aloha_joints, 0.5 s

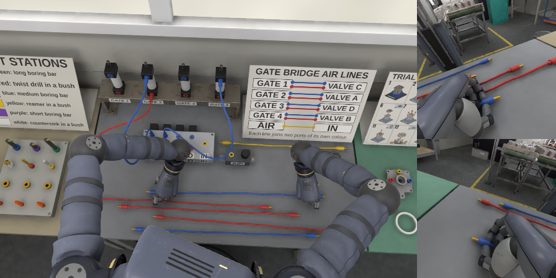R joints 81 47 -124 82 95 -91 -136, 392 -422 -5, 0 -40 -91, -100 2 -1, 1, tips 18 35 105, 18 57 107, 6 43 66, -10 40 59, -21 40 53. L joints 82 14 -127 82 -66 86 68, 379 163 -3, 0 40 -91, 100 -2 0, 0, tips 18 -39 104, 19 -62 106, 6 -43 72, -10 -41 64, -21 -39 58. Torso joints 743. Base. Camera 82 -48 1191, 40 2 -92, 5 -100 0
[1.426, 0.246, -2.210, 1.426, -1.153, 1.503, 1.182, 0.00, 0.018, -0.039, 0.104, 0.019, -0.062, 0.106, 0.006, -0.043, 0.072, -0.010, -0.041, 0.064, -0.021, -0.039, 0.058, 1.406, 0.826, -2.165, 1.434, 1.661, -1.585, -2.372, 0.01, 0.018, 0.035, 0.105, 0.018, 0.057, 0.107, 0.006, 0.043, 0.066, -0.010, 0.040, 0.059, -0.021, 0.040, 0.053, 0.743, 0.000, 0.000, 0.000]

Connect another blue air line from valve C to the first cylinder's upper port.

[1.480, 0.264, -2.189, 1.490, -1.133, 1.525, 1.218, 0.00, 0.020, -0.054, 0.095, 0.022, -0.045, 0.096, 0.007, -0.043, 0.066, -0.010, -0.041, 0.060, -0.020, -0.040, 0.054, 1.461, 0.864, -2.148, 1.507, 1.666, -1.642, -2.345, 0.00, 0.019, 0.042, 0.101, 0.020, 0.050, 0.103, 0.006, 0.044, 0.063, -0.010, 0.042, 0.056, -0.021, 0.041, 0.051, 0.743, 0.000, 0.000, 0.000]
